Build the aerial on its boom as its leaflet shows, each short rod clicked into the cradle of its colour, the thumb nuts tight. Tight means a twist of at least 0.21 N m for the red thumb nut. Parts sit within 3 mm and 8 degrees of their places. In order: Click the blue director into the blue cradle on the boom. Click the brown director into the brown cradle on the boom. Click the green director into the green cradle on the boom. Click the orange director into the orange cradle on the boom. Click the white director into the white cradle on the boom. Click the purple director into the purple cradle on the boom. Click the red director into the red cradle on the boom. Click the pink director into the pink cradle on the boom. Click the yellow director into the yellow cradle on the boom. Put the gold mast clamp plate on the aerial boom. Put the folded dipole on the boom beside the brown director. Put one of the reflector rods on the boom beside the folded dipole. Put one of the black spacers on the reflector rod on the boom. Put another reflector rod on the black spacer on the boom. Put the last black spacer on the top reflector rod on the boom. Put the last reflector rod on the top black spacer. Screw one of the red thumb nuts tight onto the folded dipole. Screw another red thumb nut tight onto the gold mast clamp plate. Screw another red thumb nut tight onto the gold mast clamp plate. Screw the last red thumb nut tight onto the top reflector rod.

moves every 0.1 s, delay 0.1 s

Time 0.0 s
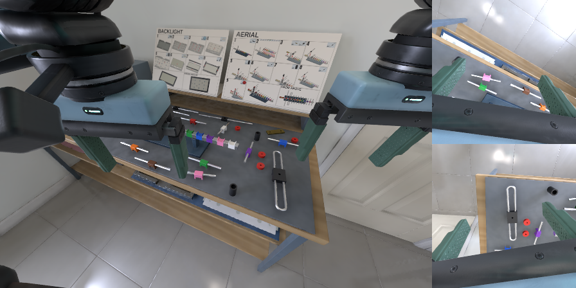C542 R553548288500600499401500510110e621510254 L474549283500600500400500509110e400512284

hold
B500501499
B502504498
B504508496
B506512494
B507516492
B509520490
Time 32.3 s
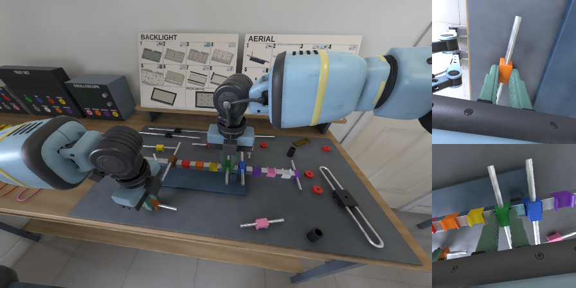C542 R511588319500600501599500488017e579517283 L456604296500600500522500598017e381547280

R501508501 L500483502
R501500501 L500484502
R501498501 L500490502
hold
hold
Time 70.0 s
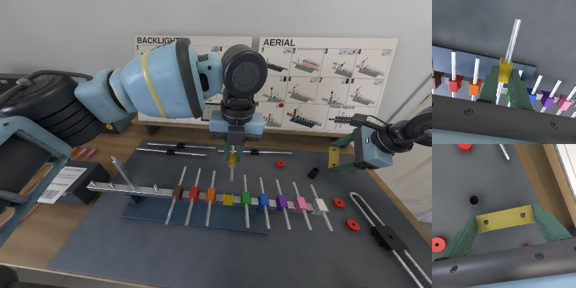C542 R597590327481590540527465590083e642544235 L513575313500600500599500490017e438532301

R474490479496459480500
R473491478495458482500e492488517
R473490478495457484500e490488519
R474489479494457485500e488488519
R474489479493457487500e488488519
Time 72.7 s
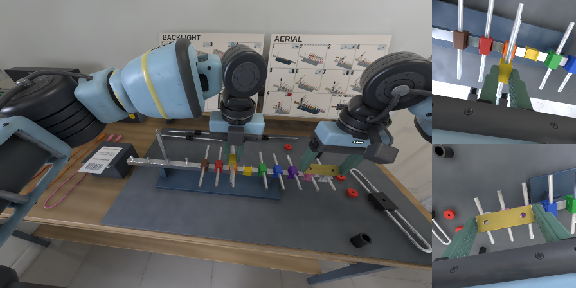C542 R569577304500600500401500510083e629532255 L513575313500600499599500490017e438532300

hold
hold
hold
L501493500
L502487499502500500500
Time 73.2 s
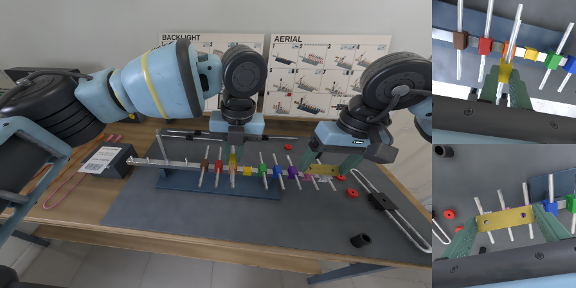C542 R569577304500600500401500510083e629532256 L513575313500600500599500490017e438532301

L510493499507500499500
L519505500512500498500
L526515500517500498500
L528521500519500498500
L519521502513500498500
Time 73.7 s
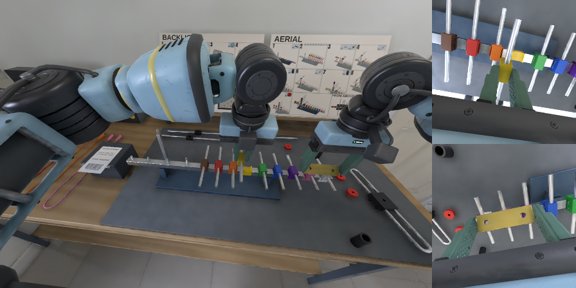C542 R569576304500600500401500510083e629532256 L520575313502599517599500490017e443530300

L508517504506500499500
L501510503
hold
hold
hold
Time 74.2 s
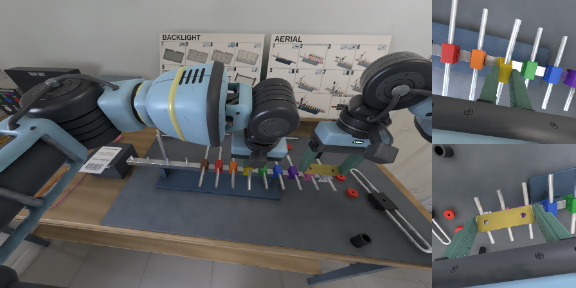C542 R569576304500600500401500510083e629532256 L525583314503596529599500489017e447533300

L500503501497500500500
L500506502495501500500e500501501
L500508502496501500500e501501500
L500506501e499505501
L500504502499500500500e501503501
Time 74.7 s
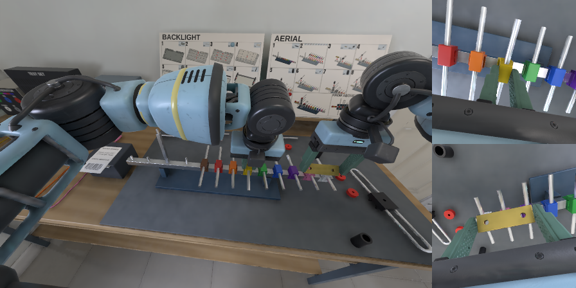C542 R569576304500600500401500510083e629532256 L525585315503597524599500489017e447534300

L500502503496500501500
L501499505487500501500
L501502505479500502500
L500508504482500502500
L500513502490500501500
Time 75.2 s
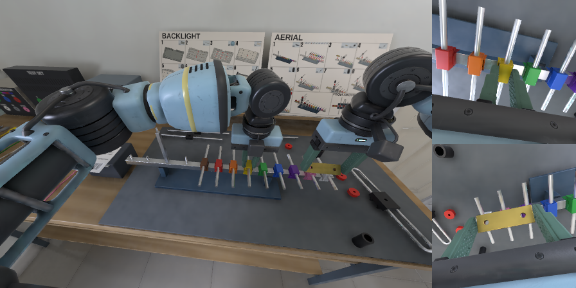C542 R569575304500600500401500510083e629531256 L525586316500600498599500489017e451537300

L500515501496500500500
L500517501
hold
L500516502
L500508502
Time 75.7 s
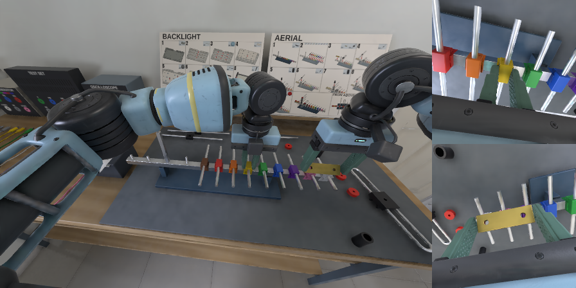C542 R569575304500600500401500510083e629532256 L526587317501600495599499489017e451539301

L500501502
L500499502
hold
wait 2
L500500500
hold
